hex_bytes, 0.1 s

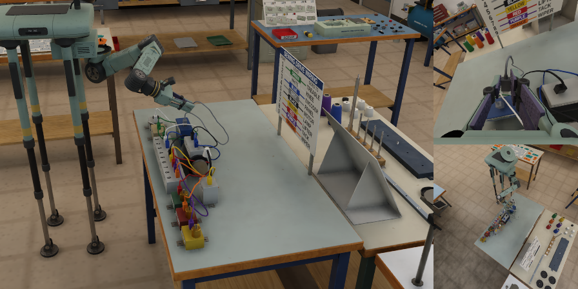R -106 854 1869, 81 53 26, 10 31 -95, 18. Base. Camera 1060, 1 49 87, 100 -1 0

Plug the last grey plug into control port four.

7C18C07748158B7788EE4800800800
